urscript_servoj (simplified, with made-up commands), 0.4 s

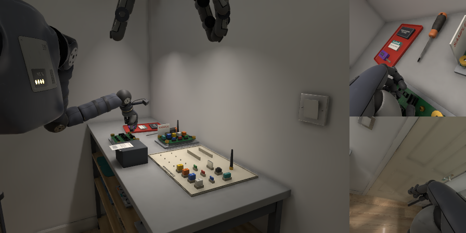R joints 118 73 -77 131 91 -95 58, 399 -270 454, 0 0 -100, 100 0 0, 96, tips 15 -12 123, 21 106 124, 4 106 125, -13 107 122, -28 104 102. L joints -24 28 48 107 9 -82 50, 250 658 69, 1 0 -100, -13 -99 0, 18, tips 17 -24 107, 17 -70 108, 6 -44 74, -10 -40 66, -21 -39 60. Torso joints 819. Base. Camera 390 -574 414, 6 97 -21, 100 -6 0
right: servoj([2.0649, 1.2801, -1.3437, 2.2937, 1.5926, -1.6607, 1.0103])
right: rq_move(0)
right: set_thumb([0.015, -0.012, 0.123])
right: set_index([0.021, 0.106, 0.124])
right: set_middle([0.004, 0.106, 0.125])
right: set_ring([-0.013, 0.107, 0.122])
right: set_little([-0.028, 0.104, 0.102])
left: servoj([-0.4131, 0.4828, 0.8352, 1.8645, 0.1610, -1.4301, 0.8657])
left: rq_move(206)
left: set_thumb([0.017, -0.024, 0.107])
left: set_index([0.017, -0.070, 0.108])
left: set_middle([0.006, -0.044, 0.074])
left: set_ring([-0.010, -0.040, 0.066])
left: set_little([-0.021, -0.039, 0.060])
set_torso([0.819])
set_base([0.000, 0.000, 0.0000])

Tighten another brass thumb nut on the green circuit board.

left: servoj([-0.1731, 0.5463, 0.8219, 1.6290, -0.1130, -1.7035, 1.2187])
left: rq_move(207)
left: set_thumb([0.017, -0.023, 0.106])
left: set_index([0.016, -0.071, 0.108])
set_base([0.000, 0.000, 0.0003])
